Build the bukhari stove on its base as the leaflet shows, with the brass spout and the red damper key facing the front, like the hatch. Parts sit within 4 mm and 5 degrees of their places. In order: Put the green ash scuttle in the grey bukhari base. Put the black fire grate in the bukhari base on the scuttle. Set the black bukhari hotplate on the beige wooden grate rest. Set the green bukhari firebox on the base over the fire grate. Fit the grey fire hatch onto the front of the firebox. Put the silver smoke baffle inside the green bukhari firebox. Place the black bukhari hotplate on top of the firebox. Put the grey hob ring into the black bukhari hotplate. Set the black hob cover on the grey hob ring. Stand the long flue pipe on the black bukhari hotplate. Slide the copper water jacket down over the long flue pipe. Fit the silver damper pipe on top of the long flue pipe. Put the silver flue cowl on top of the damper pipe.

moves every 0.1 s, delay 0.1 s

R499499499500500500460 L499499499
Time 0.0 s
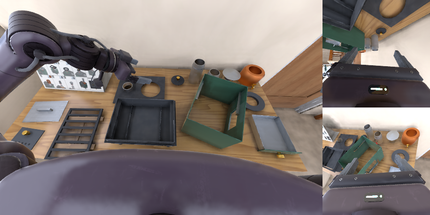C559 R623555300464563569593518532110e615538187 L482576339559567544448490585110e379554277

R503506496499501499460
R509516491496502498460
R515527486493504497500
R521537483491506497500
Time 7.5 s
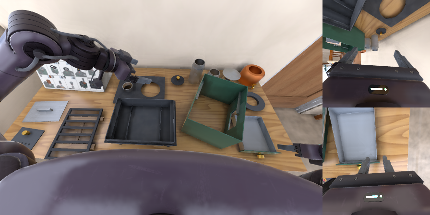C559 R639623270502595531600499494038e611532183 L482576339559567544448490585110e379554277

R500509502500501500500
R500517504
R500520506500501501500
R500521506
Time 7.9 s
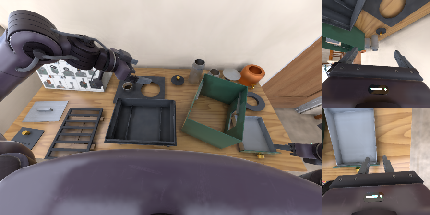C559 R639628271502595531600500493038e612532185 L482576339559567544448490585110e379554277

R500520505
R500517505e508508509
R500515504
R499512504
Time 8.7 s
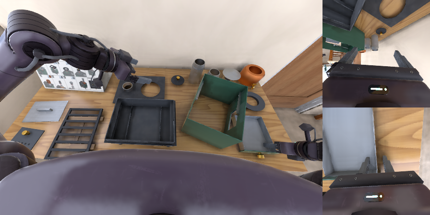C559 R639640275502595531600500493038e618536192 L482576339559567544448490585110e379554277

hold
R500499499500500499500
hold
hold
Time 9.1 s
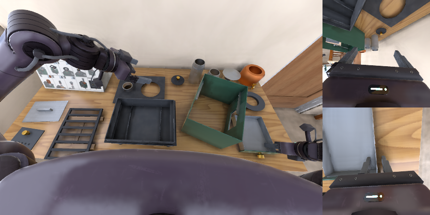C559 R639640275503595531600500492024e618536191 L482576339559567544448490585110e379554277

hold
hold
hold
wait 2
R499490498
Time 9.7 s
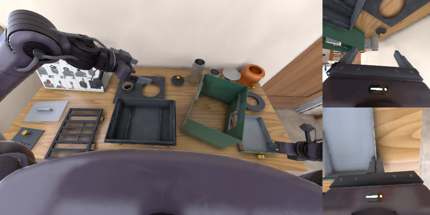C559 R639640275503595531600500492003e618536191 L482576339559567544448490585110e379554277

R499480496
R498472486
R498470473e477491474
R498474463501500501500e471489471
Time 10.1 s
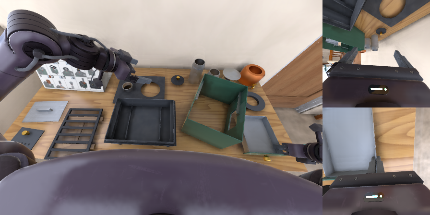C559 R639631270503595530600499492003e614533187 L482576339559567544448490585110e379554277

R498481461e470488474
R498489470e478494483
R498496482
R499499487
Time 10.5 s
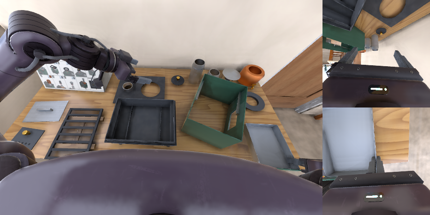C559 R638625256503595531600499492003e602529176 L482576339559567544448490585110e379554277

R499499487e493490499
R499498486e494471506
R499498486501500501500e498452520
R499498487e501441534
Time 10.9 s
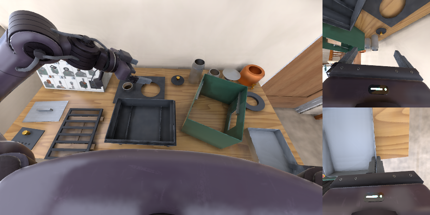C559 R638625251503595531600500492003e599523176 L482576339559567544448490585110e379554277

R498505495e508460534
R498515508e517493522
R500517515
R501512515
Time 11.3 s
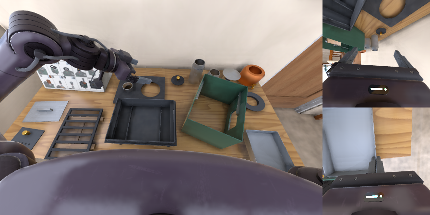C559 R638630251503595531600500492003e603507188 L482576339559567544448490585110e379554277

R499506511
hold
hold
hold
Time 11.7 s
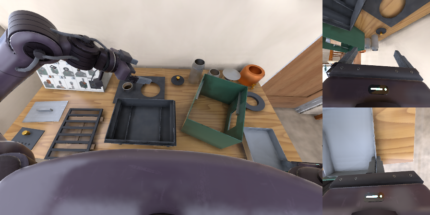C559 R638633255503595531600500492003e607510191 L482576339559567544448490585110e379554277

hold
R500497500 L499498499
R499492500e500495500 L499494499e500495500
R499486499e500488500 L499488499e500488500
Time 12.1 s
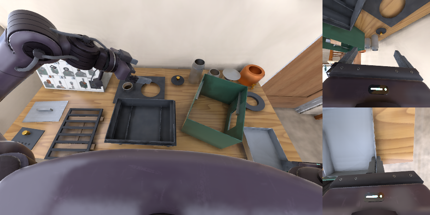C559 R638632255503595531600500492003e607511190 L482576339559567544448490585110e379554277

R499481499501500501500e501483500 L499483499e500483500
R499478499e500480500 L499478499e500480501
R499473499e497478499 L499474499e501478502
R499474499e497478498 L499475499e501479502
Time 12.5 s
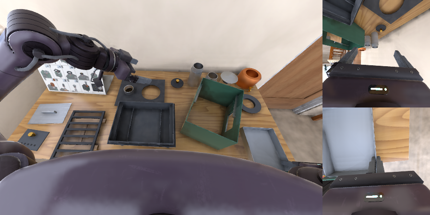C559 R638632255502595531600500492003e607511190 L482575339559567544448490585110e379555277

R499477500e500480500 L499478499e501480501
R499479500e501480500 L499480499e500481500
R499476499e499479500 L499478499e500479500
R499477499e499480499 L499479499e500479500
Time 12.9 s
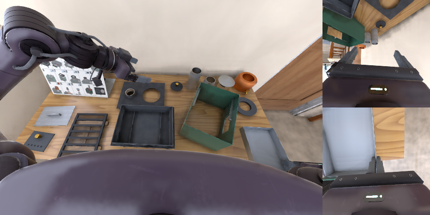C559 R638631255502595531600500492003e607511190 L482575339559567544448490585110e379555277

R499479499e500481500 L499480499e500481500
R499480499e501481500 L499481499e500482500
R499477500e500479500 L499479499e500480500
R499477500e500479500 L499478499e500479500
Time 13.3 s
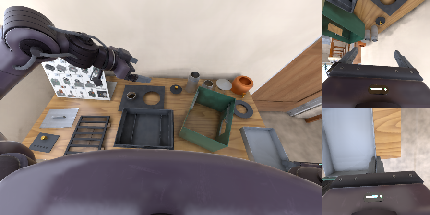C559 R638631255502595531600500492003e607511190 L482575339559567544448490585110e379555277

R499478499e500480500 L499479499e500479500
R499478499e500480499 L499480499e500480500
R499477499e499479499 L499478499e500480500
R499478499e500480500 L499479499e500480500
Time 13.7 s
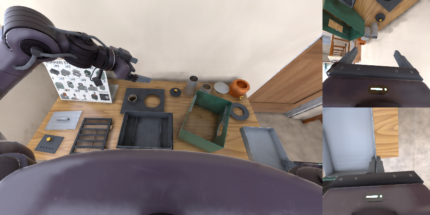C559 R638631255502595531600500492003e607511190 L482574339559567544448490585110e379555277

R498478499e500480500 L498480499e500481500
R498480499e501481500 L498481499e500481499
R499484499e504483501 L499485499e499481498
R499489500e504490501 L499491499e498487499
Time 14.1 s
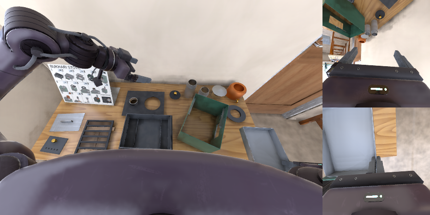C559 R638632255502595531600500492003e607511190 L482575339559567544448490585110e379555277

L499496499
hold
hold
hold
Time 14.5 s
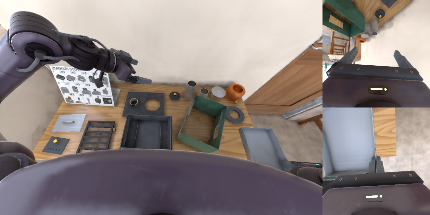C559 R638633255502595531600500492003e608511190 L482576339559567544448490585110e379554277

hold
hold
B497505496
B491512491
B485520485
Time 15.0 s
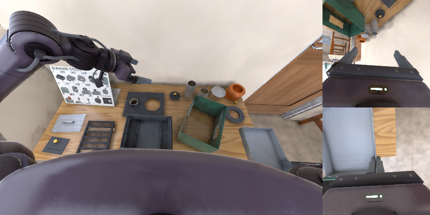C559 R638633255502595531600500492003e607511190 L482576339559568544448490585110e378554276

B480528479
B476536474
B472542469
B469546465
